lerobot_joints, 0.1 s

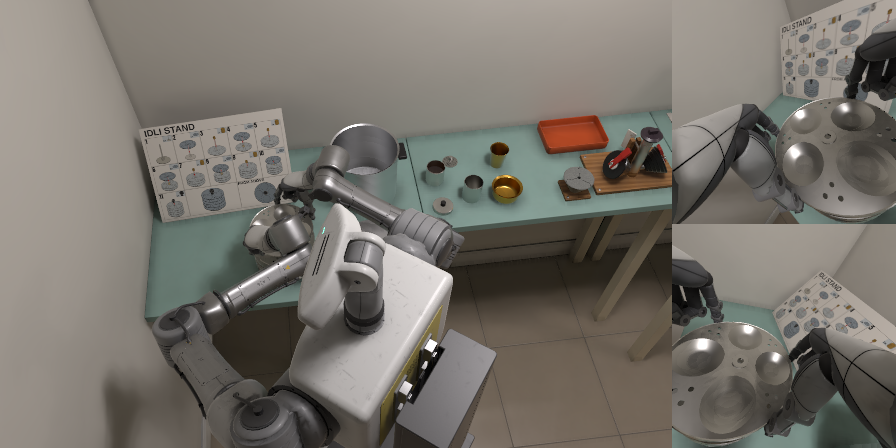R joints 1 34 4 125 39 -83 18, 521 -385 164, -1 17 -98, 100 6 0, 65, tips 10 -5 133, 13 106 134, 7 47 75, -11 45 67. L joints 68 -1 -88 94 27 -96 123, 505 -242 163, 3 -16 -99, -99 -17 -1, 65, tips 10 5 134, 15 -107 135, 7 -47 76, -11 -44 68. Torso joints 899. Base. Camera -208 413 1564, 35 -47 -81, -84 -54 -5
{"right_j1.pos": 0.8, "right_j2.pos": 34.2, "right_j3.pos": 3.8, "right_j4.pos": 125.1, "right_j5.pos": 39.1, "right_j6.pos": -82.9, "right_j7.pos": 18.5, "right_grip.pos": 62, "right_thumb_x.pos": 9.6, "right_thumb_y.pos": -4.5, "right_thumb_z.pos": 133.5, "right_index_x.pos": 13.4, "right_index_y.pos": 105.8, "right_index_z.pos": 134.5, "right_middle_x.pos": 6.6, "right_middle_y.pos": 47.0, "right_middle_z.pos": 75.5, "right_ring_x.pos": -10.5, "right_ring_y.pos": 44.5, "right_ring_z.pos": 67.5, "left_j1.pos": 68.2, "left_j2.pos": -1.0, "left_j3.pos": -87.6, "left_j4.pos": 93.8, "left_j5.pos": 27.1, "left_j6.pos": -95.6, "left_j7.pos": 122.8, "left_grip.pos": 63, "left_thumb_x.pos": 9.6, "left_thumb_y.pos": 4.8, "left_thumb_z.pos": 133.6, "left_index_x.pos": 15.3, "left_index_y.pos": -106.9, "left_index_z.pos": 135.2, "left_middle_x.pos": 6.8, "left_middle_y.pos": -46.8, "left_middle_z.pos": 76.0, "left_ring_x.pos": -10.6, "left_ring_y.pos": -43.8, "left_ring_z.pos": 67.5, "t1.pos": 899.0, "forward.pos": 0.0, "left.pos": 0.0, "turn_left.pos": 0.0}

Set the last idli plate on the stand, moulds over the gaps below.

{"right_j1.pos": 0.6, "right_j2.pos": 33.8, "right_j3.pos": 3.4, "right_j4.pos": 124.9, "right_j5.pos": 38.8, "right_j6.pos": -82.3, "right_j7.pos": 18.3, "right_grip.pos": 48, "right_thumb_x.pos": 11.6, "right_thumb_y.pos": -0.3, "right_thumb_z.pos": 134.4, "right_index_x.pos": 15.1, "right_index_y.pos": 102.2, "right_index_z.pos": 135.5, "right_middle_x.pos": 6.6, "right_middle_y.pos": 47.0, "right_middle_z.pos": 75.8, "right_ring_x.pos": -10.5, "right_ring_y.pos": 44.6, "right_ring_z.pos": 67.4, "left_j1.pos": 68.5, "left_j2.pos": -1.2, "left_j3.pos": -88.3, "left_j4.pos": 93.3, "left_j5.pos": 27.3, "left_j6.pos": -95.0, "left_j7.pos": 124.0, "left_grip.pos": 49, "left_thumb_x.pos": 8.5, "left_thumb_y.pos": 1.2, "left_thumb_z.pos": 134.5, "left_index_x.pos": 16.6, "left_index_y.pos": -103.7, "left_index_z.pos": 136.5, "left_middle_x.pos": 6.7, "left_middle_y.pos": -46.8, "left_middle_z.pos": 76.2, "left_ring_x.pos": -10.6, "left_ring_y.pos": -43.9, "left_ring_z.pos": 67.9, "t1.pos": 898.9, "forward.pos": -0.1, "left.pos": -0.2, "turn_left.pos": 0.0}
